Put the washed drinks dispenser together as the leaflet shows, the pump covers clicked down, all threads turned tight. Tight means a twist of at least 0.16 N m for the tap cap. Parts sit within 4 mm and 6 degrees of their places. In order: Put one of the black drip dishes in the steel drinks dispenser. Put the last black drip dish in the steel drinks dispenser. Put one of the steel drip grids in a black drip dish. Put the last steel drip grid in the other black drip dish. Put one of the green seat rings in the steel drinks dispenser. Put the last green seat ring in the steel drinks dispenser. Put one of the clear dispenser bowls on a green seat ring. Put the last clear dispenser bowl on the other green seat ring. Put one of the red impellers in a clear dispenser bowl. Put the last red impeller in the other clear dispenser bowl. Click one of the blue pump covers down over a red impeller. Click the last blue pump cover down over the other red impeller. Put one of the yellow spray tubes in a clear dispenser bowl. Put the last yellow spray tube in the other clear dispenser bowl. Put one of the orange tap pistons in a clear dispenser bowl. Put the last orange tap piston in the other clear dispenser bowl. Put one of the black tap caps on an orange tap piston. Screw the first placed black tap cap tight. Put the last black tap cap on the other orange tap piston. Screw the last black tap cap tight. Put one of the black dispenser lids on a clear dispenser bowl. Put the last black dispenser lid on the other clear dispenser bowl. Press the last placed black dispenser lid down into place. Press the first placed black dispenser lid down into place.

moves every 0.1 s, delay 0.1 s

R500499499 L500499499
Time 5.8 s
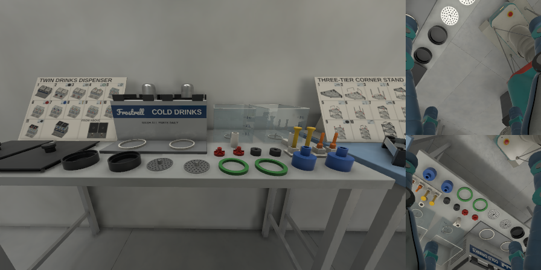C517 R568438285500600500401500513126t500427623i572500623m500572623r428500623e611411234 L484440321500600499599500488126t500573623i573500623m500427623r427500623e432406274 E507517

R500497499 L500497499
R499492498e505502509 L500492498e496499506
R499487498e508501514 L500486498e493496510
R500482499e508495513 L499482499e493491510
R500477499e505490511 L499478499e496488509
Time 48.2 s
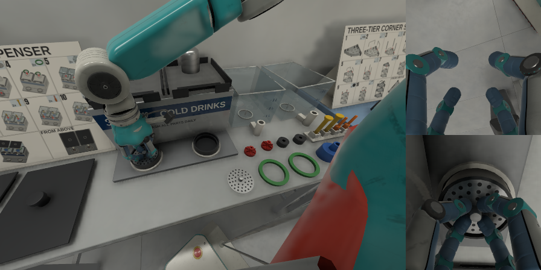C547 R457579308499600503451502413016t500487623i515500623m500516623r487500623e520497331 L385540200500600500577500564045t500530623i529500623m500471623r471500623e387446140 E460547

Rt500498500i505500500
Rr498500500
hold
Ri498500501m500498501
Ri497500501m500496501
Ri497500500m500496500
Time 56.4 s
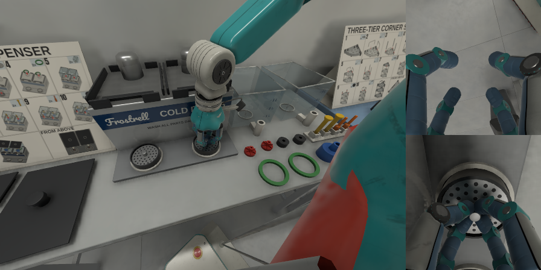C547 R501579319499600504451503413006t500492624i510500624m500512624r490500623e557488345 L385540200500600500577500564045t500530623i529500623m500471623r471500623e387446140 E460547

Rt500512494i482502490m501482490r515502491
Ri482502490m501481490r515502491
Ri482502489m501481489r515502490
Ri482502489m501481489r515502490
Ri482502489m501481489r515502490
Rt500510494i484502491m501483491r514502492
Rt500505498i492501497m501492497r506501497
Rt500499500i501500500m500501500r499500500
Rt500498500i502500500m500502500r498500500
Rt500497500i503500500m500503500r497500500
Rt500496500i504500500m500504500r496500500
Rt500492499i508500499m500508499r493500500
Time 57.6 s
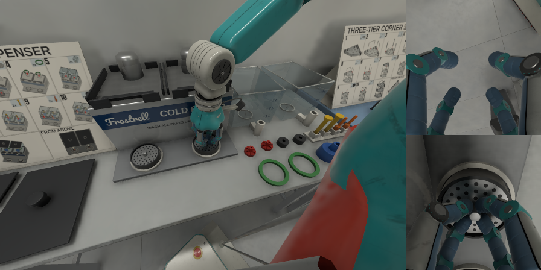C547 R501579319499600504451503413011t500490624i512500624m500514624r488500623e557488345 L385540200500600500577500564045t500530623i529500623m500471623r471500623e387446140 E460547

Ri508500499m500508499r496500500
Rt500496499
Ri501500500m500501500
Rm500497500r499500500
Ri498500500
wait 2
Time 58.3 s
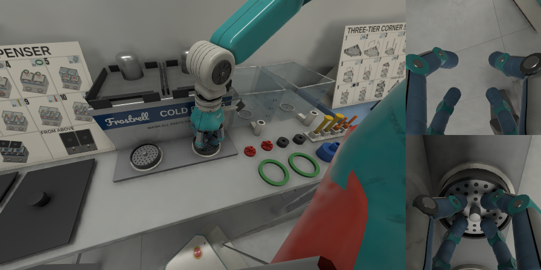C547 R501579319499600504451503413023t500482623i518500623m500519623r482500623e557488345 L385540200500600500577500564045t500530623i529500623m500471623r471500623e387446140 E460547

R501490500
R501482498
R504481491
R510485482t500495500i505500500m500505500r495500500
R517487472499501500500t500487500i513500500m500513500r487500500
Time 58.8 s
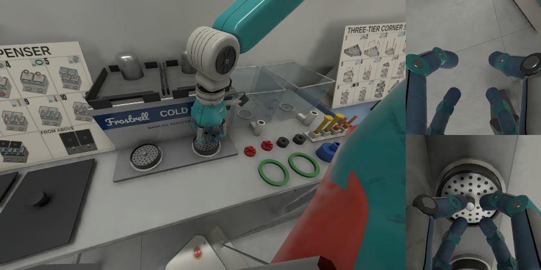C547 R502573317499600504451503413023t500482623i518500623m500518623r482500623e558485346 L385540200500600500577500564045t500530623i529500623m500471623r471500623e387446140 E460547

R524489467t500479500i521500500m500521500r479500500
R533495475499500500500t500475500i526500500m500525500r474500500
R540502489499500500500t500475500i526500500m500526500r474500500
R544508504t500484500
R546511514499500500500
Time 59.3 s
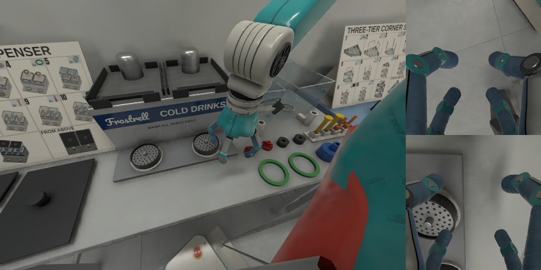C547 R518571306499600502450502413085t500450624i548500623m500548623r452500623e568485345 L385540200500600500577500564045t500530623i529500623m500471623r471500623e387446140 E460547

R547513516
R546512511499500500500
R541507496499500499500
R532502480499500499500
R524499470499500500500
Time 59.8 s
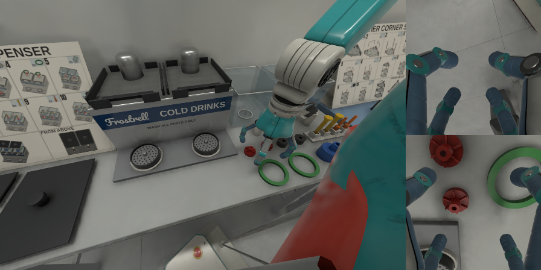C547 R541577309500600501450500413095t500446623i554500623m500554623r446500623e590479340 L385540200500600500577500564045t500530623i529500623m500471623r471500623e387446140 E460547

R517498469e507509495
R511502477e502511497
R505507489
R501506496
hold
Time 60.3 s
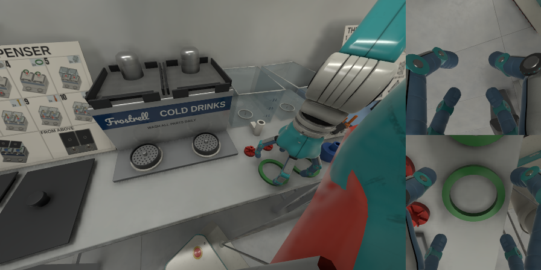C547 R548579298499600500450500413095t500446623i554500623m500554623r446500623e594484337 L385540200500600500577500564045t500530623i529500623m500471623r471500623e387446140 E460547

hold
hold
R500506501500500499500
R499513502
R499515501
R500514501
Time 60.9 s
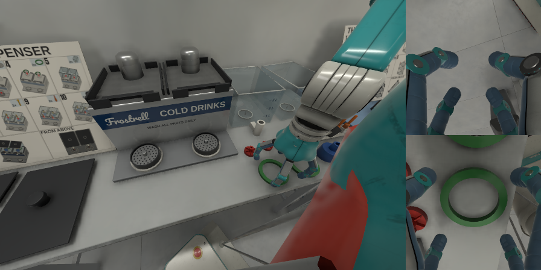C547 R548582299500600500450500413095t500446623i554500623m500554623r446500623e592487337 L385540200500600500577500564045t500530623i529500623m500471623r471500623e387446140 E460547

R501508500
R500502500
hold
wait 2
R501500500
R501502500
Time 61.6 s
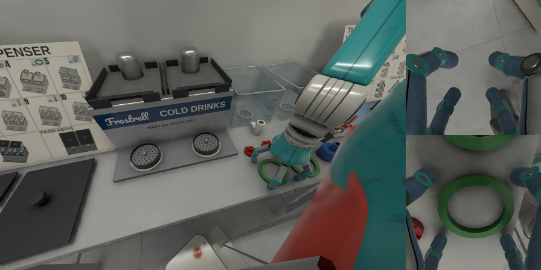C547 R548586299500600500450500413095t500446623i554500623m500554623r446500623e592489337 L385540200500600500577500564045t500530623i529500623m500471623r471500623e387446140 E460547

R500503499
R500502499
R500502500
R500499500
hold
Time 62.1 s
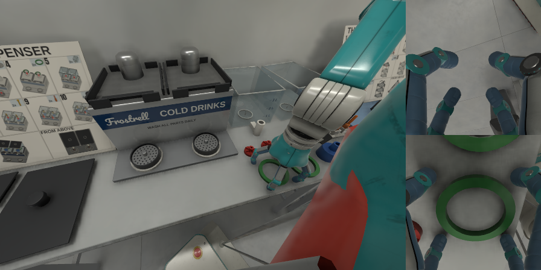C546 R548588299500600500450500413095t500446623i554500623m500554623r446500623e591490337 L385540200500600500577500564045t500530623i529500623m500471623r471500623e387446140 E460547

hold
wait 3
R501499500t500505500i495500500m500495500r505500500
Rt500512500i488500500m500488500r512500500
Rt500504500i494500501m500494501r506500501
Rt500507500i490500500m500490500r510500500
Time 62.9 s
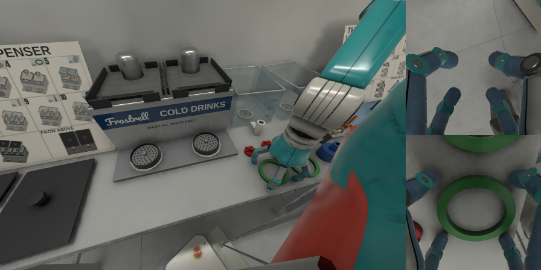C547 R548588299500600500450500413086t500450623i550500623m500550623r450500623e591490337 L385540200500600500577500564045t500530623i529500623m500471623r471500623e387446140 E460547

Rt500508499i487500499m500487499r513500499
Rt500509499r513500499
Rt500511499i486500498m500486498r515500498
hold
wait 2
R498493500
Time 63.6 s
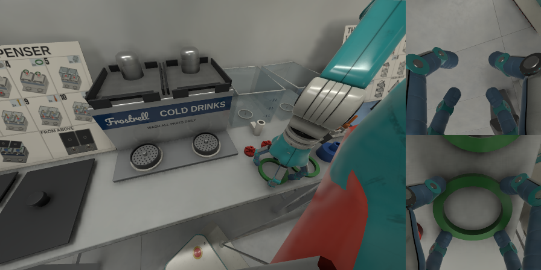C547 R548587299500600500450500413073t500457623i543500623m500543623r456500623e591490337 L385540200500600500577500564045t500530623i529500623m500471623r471500623e387446140 E460547

R493487502
R480482506
R468481510
R459479513
R456478515
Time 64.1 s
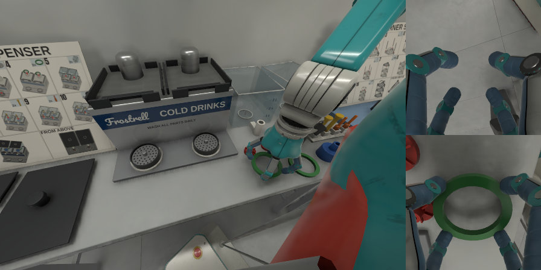C547 R540581301500600500450500413073t500457623i543500623m500543623r456500623e587487340 L385540200500600500577500564045t500530623i529500623m500471623r471500623e387446140 E460547

R454476515
R454475515
R456471514
R458468512
R461465510
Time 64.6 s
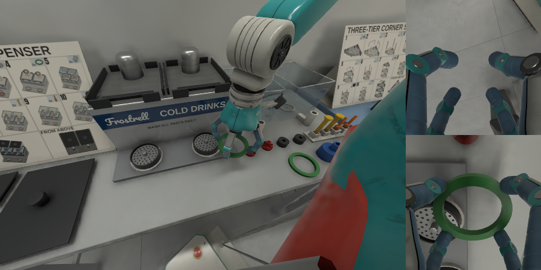C547 R516568309500600500450500413073t500457623i543500623m500543623r457500623e569482345 L385540200500600500577500564045t500530623i529500623m500471623r471500623e387446140 E460547

R463462509
R466458508
R469455506e479473502
R471455506e479473500
R471455508
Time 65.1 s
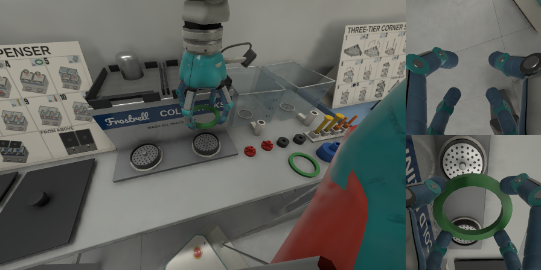C547 R496547314500600500450500413073t500457623i543500623m500543623r457500623e556470348 L385540200500600500577500564045t500530623i529500623m500471623r471500623e387446140 E460547

R469459513
R466465519
R464471525501500500500
R462477529
R462484533
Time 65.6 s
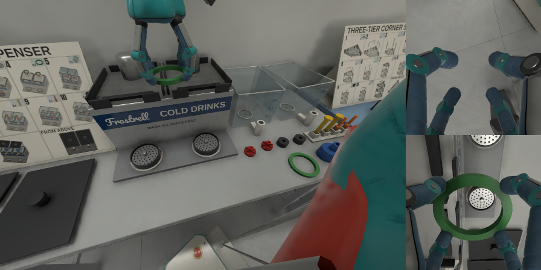C547 R477526324500600500450500413073t500457623i543500623m500543623r457500623e543459346 L385540200500600500577500564045t500530623i529500623m500471623r471500623e387446140 E460547

R462489536
R463494539e470501492
R463497540
R464498539
R464498538
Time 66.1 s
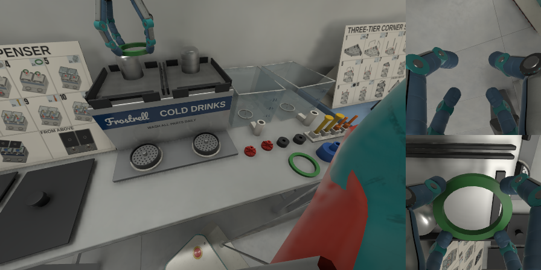C547 R458522341501600499450499413073t500457623i543500623m500543623r457500623e530460343 L385540200500600500577500564045t500530623i529500623m500471623r471500623e387446140 E460547

R470500533502501501500
R477502525
R487506514
R495509506501500500500
R500507502
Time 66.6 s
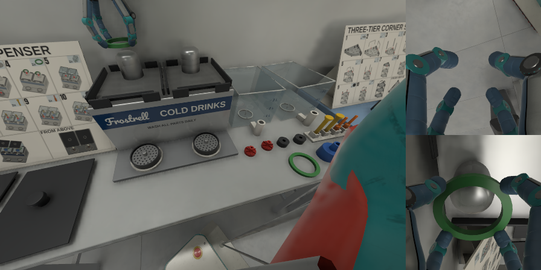C547 R444524356500600499450499414073t500457623i543500623m500543623r457500623e513465334 L385540200500600500577500564045t500530623i529500623m500471623r471500623e387446140 E460547

R501502500
hold
hold
R501502499
R502506498i486501498r514501498
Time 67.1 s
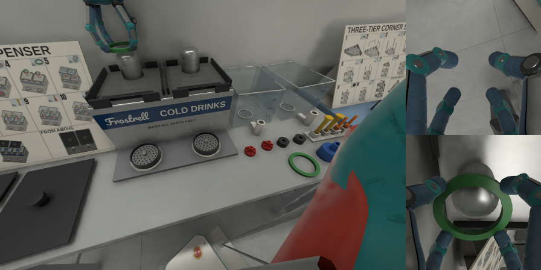C547 R444526357500600500450500414073t500457623i543500623m500543623r457500623e513466334 L385540200500600500577500564045t500530623i529500623m500471623r471500623e387446140 E460547

R502508498i486501498r514501498
R502507498i486501498r514501498
R501507498i486501498r514501498
R502506499t500510498i486501498r514501498
R501503499i486501498r514501498
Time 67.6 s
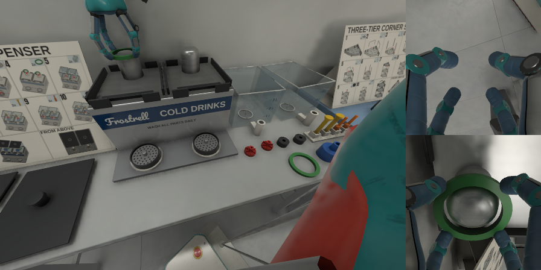C547 R445530356500600500450500414073t500457623i543500623m500543623r456500623e513468334 L385540200500600500577500564045t500530623i529500623m500471623r471500623e387446140 E460547

Ri486501498r514501498
Ri486501498r514501498
Ri486501498r514501498
R501500499t500509499i486502498r514502498
R502505499i486502498r514502498
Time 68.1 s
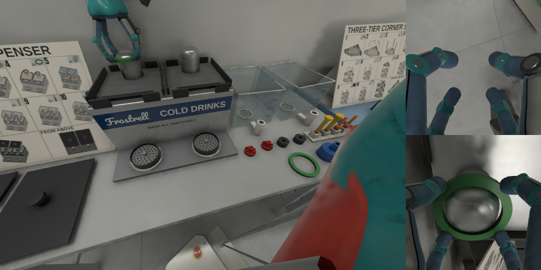C547 R445531356500600500449500414073t500457623i543500623m500543623r456500623e513469334 L385540200500600500577500564045t500530623i529500623m500471623r471500623e387446140 E460547

R502511500i486502498r514502498
R501515499i486502498r514502498e499505498
R501517499i487502498r514502498
R501516499i487502498r514502498
R501515499i487502498r514502498
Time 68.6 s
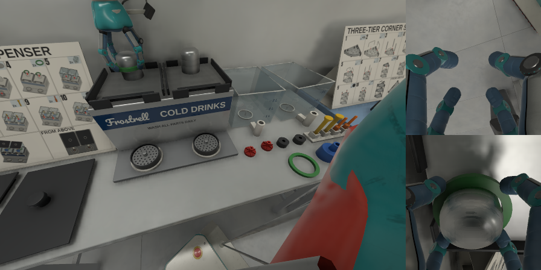C547 R445538356500600500449500414073t500456623i542500623m500543623r456500623e513472334 L385541200500600500577500564045t500530623i529500623m500471623r471500623e387446140 E460547

R501508499i487502498r514502498
R501502499i487502498r514502498
Ri487502498r514502498
Ri487502498r514502498
R501499499i487502498r514502498
